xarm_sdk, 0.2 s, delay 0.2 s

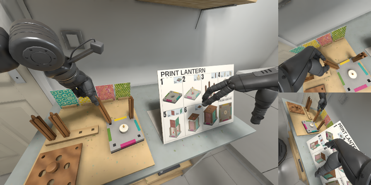R 356 -319 207, 0 0 -100, 71 71 0, 96, tips 15 -12 123, 21 106 124, 4 106 125, -13 107 122, -28 104 102. L 513 89 152, -16 -28 -95, -95 -21 23, 4, tips 16 -33 124, 16 -60 125, 7 -45 62, -10 -43 56, -22 -42 51. Base. Head -10 21. Camera 214 -18 396, 80 -17 -58, -18 -98 4
right.set_servo_cartesian([355.8, -318.6, 206.9, 180.0, 0.0, 135.0])
right.set_gripper_position(850)
right.move_thumb(15.0, -12.1, 123.1)
right.move_index(21.1, 105.7, 124.2)
right.move_middle(4.0, 106.3, 125.3)
right.move_ring(-12.5, 106.7, 121.6)
right.move_little(-28.1, 104.4, 102.2)
left.set_servo_cartesian([513.0, 88.6, 151.8, 166.5, -13.3, -74.2])
left.set_gripper_position(37)
left.move_thumb(16.5, -33.2, 123.6)
left.move_index(16.4, -59.5, 125.0)
left.move_middle(6.7, -45.4, 62.4)
left.move_ring(-10.3, -42.6, 55.6)
left.move_little(-21.9, -41.7, 51.0)
base.move(0.0, 0.0, 0.0)
head.move(-10.4, 21.2)

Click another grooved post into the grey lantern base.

right.set_servo_cartesian([355.8, -318.5, 206.8, 180.0, 0.0, 135.0])
right.move_thumb(14.9, -12.0, 123.1)
left.set_servo_cartesian([513.5, 90.4, 148.0, 165.7, -13.6, -74.0])
left.set_gripper_position(0)
left.move_thumb(21.1, -65.4, 108.5)
left.move_index(21.7, -29.0, 109.4)
left.move_middle(6.7, -45.4, 62.3)
left.move_ring(-10.4, -42.8, 55.2)
left.move_little(-21.2, -40.9, 51.2)
base.move(0.1, 0.0, 0.0)
